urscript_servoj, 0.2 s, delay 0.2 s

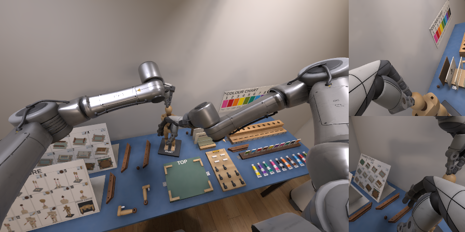R joints 80 66 -107 133 15 -30 118, 506 -60 333, -17 47 -87, 94 34 1, 42, tips 14 21 134, 26 79 135, 7 80 135, -11 44 71. L joints 77 26 -67 97 52 -72 54, 670 -112 398, 1 -1 -100, -83 56 -1, 0, tips 17 -40 135, 18 -58 136, 7 -47 77, -11 -44 69. Torso joints 859. Base. Head -13 42. Camera 134 -20 805, 72 -17 -67, -23 -97 0
servoj([1.4046, 1.1563, -1.8704, 2.3256, 0.2638, -0.5252, 2.0634]) # right
rq_move(151) # right
set_thumb([0.014, 0.021, 0.134]) # right
set_index([0.026, 0.079, 0.135]) # right
set_middle([0.007, 0.080, 0.135]) # right
set_ring([-0.011, 0.044, 0.071]) # right
servoj([1.3520, 0.4465, -1.1627, 1.6951, 0.9016, -1.2503, 0.9385]) # left
rq_move(255) # left
set_thumb([0.017, -0.040, 0.135]) # left
set_index([0.018, -0.058, 0.136]) # left
set_middle([0.007, -0.047, 0.077]) # left
set_ring([-0.011, -0.044, 0.069]) # left
set_torso([0.859])
set_base([0.000, 0.000, 0.0000])
set_head([-0.2290, 0.7346])

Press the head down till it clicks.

servoj([1.4076, 1.1595, -1.8704, 2.3333, 0.2633, -0.5303, 2.0646]) # right
rq_move(152) # right
set_thumb([0.014, 0.022, 0.134]) # right
set_index([0.027, 0.080, 0.135]) # right
set_ring([-0.011, 0.043, 0.070]) # right
servoj([1.3694, 0.4518, -1.1503, 1.7052, 0.9291, -1.2757, 0.9353]) # left
set_thumb([0.018, -0.049, 0.132]) # left
set_index([0.020, -0.048, 0.133]) # left
set_ring([-0.011, -0.044, 0.068]) # left
set_base([0.000, 0.000, -0.0002])
set_head([-0.2276, 0.7341])
